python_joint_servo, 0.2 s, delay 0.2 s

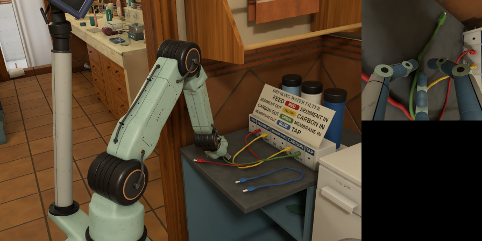R joints -10 32 121 -20 -34 65, 547 159 747, 69 34 -64, 67 -64 38, 18, tips 0 -16 147, 17 10 146, -13 8 147. Torso joints 137. Base. Camera -432 -716 1487, 60 69 -41, 73 -68 -7
arm.servo_j([-0.177, 0.551, 2.105, -0.347, -0.590, 1.135])
arm.gripper.move(0.018)
arm.move_thumb(0.000, -0.016, 0.147)
arm.move_index(0.017, 0.010, 0.146)
arm.move_middle(-0.013, 0.008, 0.147)
torso.move(0.137)
base.move(0.000, 0.000, 0.000)

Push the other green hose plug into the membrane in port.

arm.servo_j([-0.193, 0.568, 1.910, -0.642, -0.511, 1.349])
arm.move_middle(-0.014, 0.008, 0.147)
